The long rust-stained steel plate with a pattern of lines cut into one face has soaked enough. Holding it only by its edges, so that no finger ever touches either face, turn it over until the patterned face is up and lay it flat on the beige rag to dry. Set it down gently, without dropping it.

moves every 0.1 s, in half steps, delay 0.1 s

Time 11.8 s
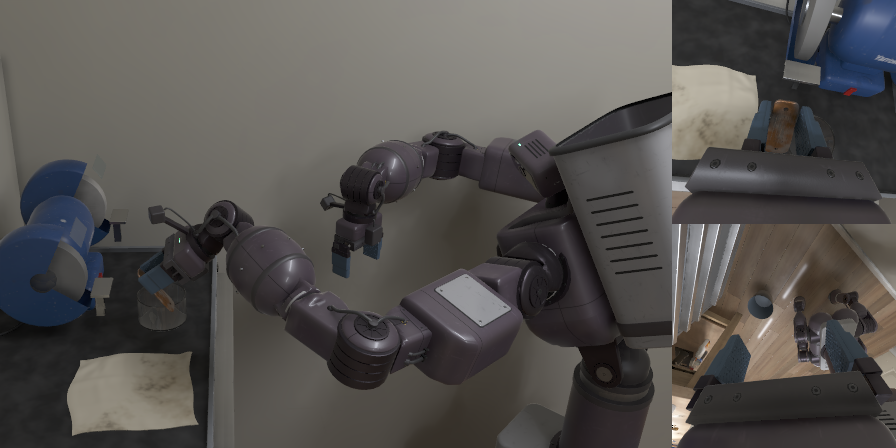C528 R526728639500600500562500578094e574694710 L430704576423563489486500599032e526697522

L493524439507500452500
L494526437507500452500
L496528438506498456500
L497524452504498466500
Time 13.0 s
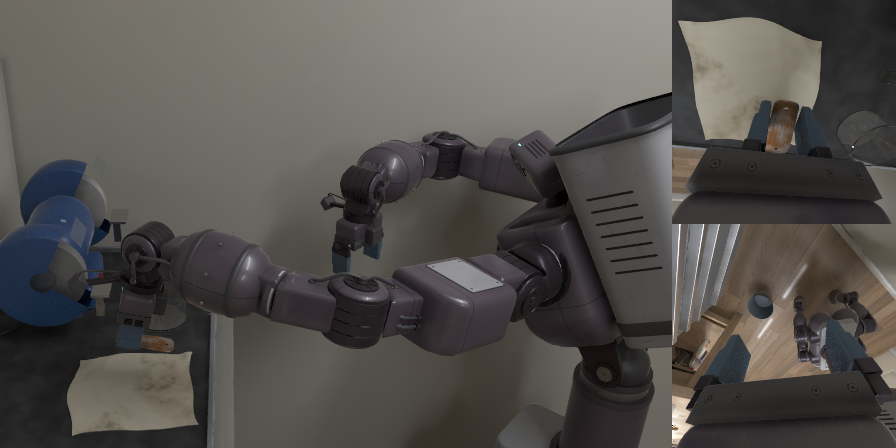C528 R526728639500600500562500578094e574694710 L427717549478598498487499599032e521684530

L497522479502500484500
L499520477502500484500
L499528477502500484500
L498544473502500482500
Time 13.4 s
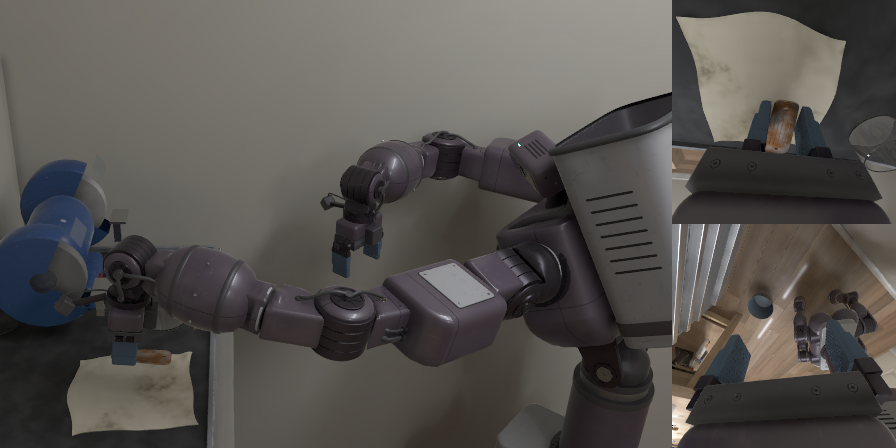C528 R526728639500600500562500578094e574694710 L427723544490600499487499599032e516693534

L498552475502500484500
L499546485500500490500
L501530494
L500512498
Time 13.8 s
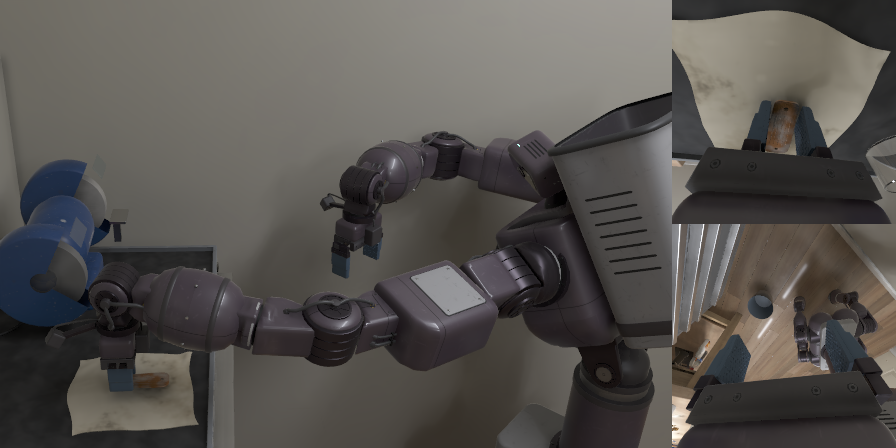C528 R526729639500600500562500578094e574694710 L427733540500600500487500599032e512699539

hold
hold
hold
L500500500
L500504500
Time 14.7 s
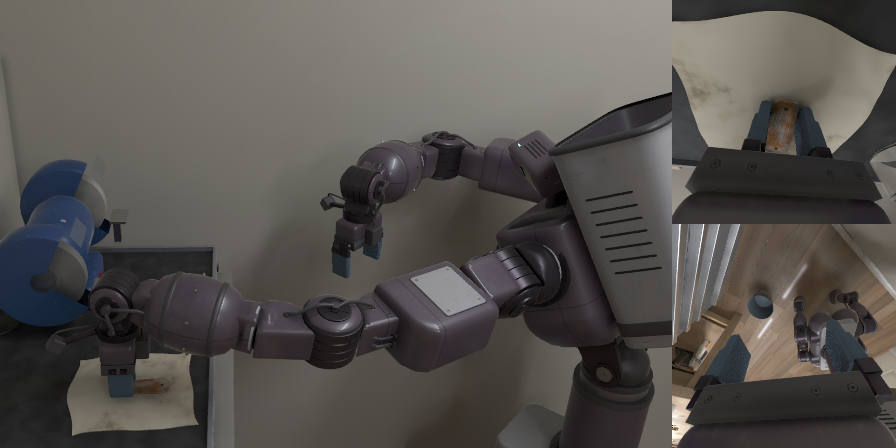C528 R526728639500600500562500578094e574694710 L426735540500600500487500599032e512701539

L500500500
hold
hold
hold
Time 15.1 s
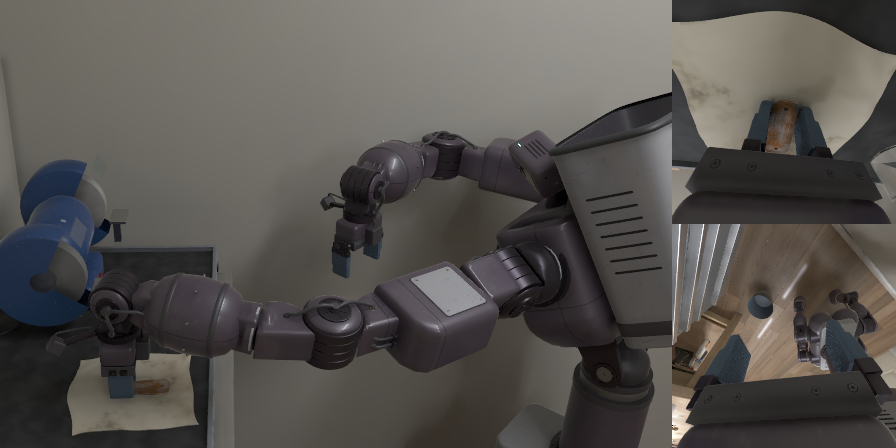C528 R526729639500600500562500578094e574694710 L426735540500600500487500599032e512701539

hold
hold
L500500500500500500511
hold
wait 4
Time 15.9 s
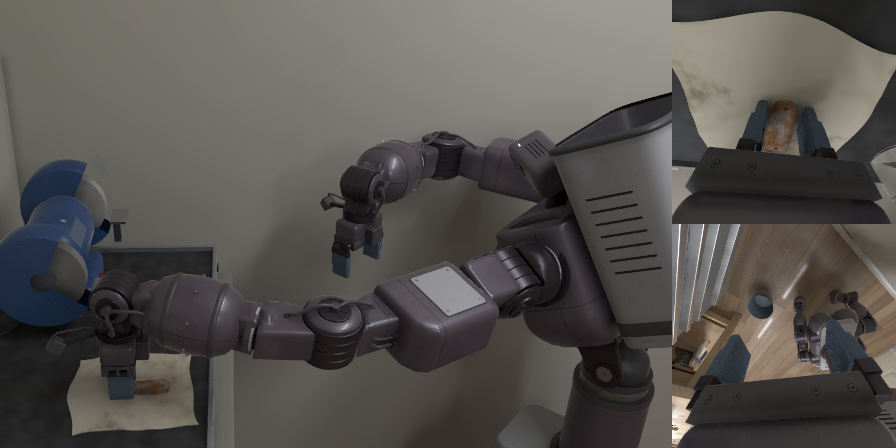C528 R526728639500600500562500578094e574694710 L426735540500600500487500599043e512701539

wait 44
L500498500
L502488500
L502474500500500500540
L504450501500500500540
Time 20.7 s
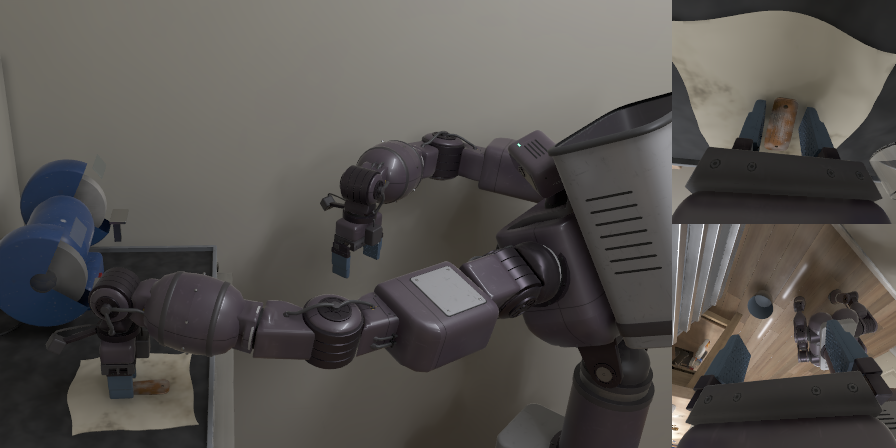C528 R526729639500600500562500578094e574694710 L427734540500600500487500599043e512700539

L508432502500500500540
L515422506500500500540
L521426507500500500528
L523440507
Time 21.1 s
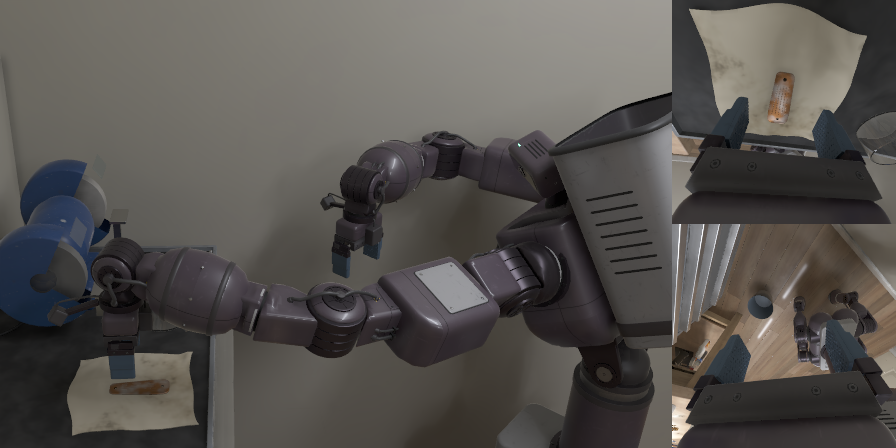C528 R526728639500600500562500578094e574694710 L429719541500600500487500599087e513695539

L523456507
L520470504
L514480503
L508490502
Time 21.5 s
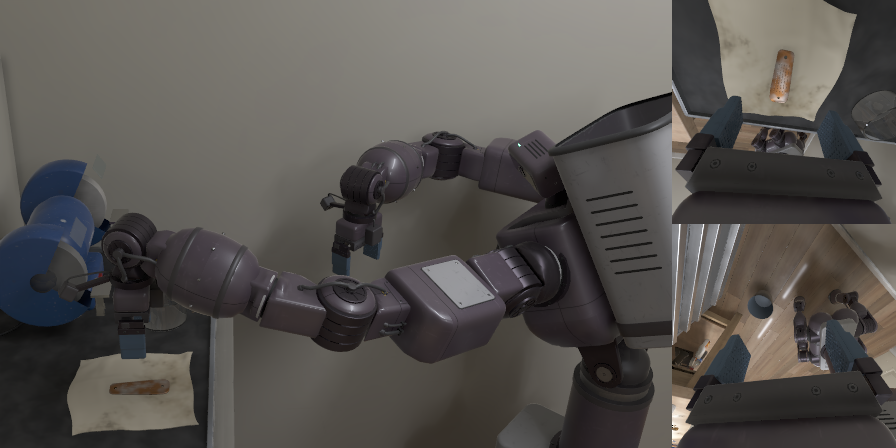C528 R526728639500600500562500578094e574694710 L434710542500600500487500599094e517688535

hold
L500500500
hold
hold
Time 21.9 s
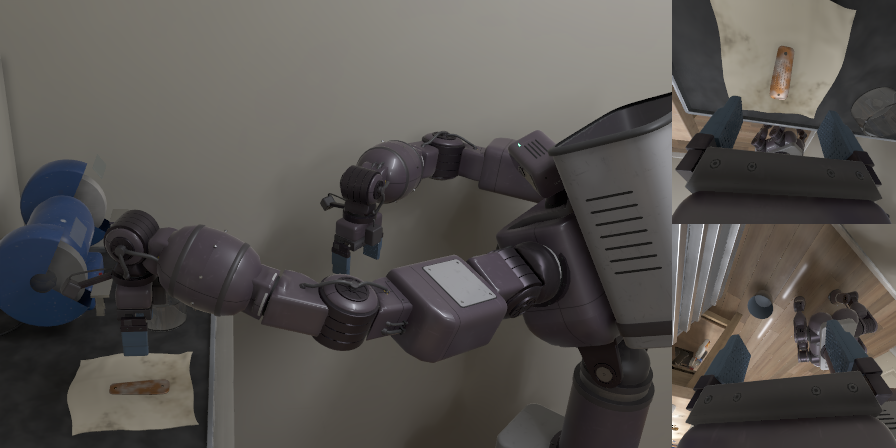C528 R526728639500600500562500578094e574694710 L434709542500600500487500599094e517688534

hold
hold
hold
hold
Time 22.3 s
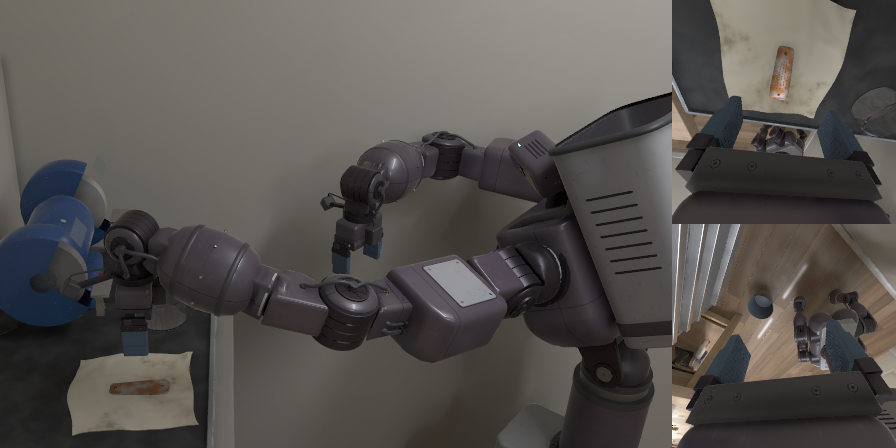C528 R526728639500600500562500578094e574694710 L434709542500600500487500599094e517688534

hold
hold
hold
hold
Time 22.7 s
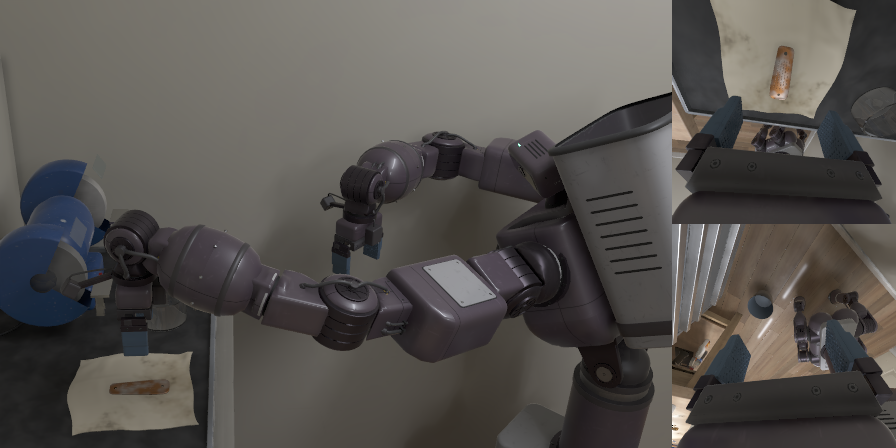C528 R526728639500600500562500578094e574694710 L434709542500600500487500599094e517688534

done
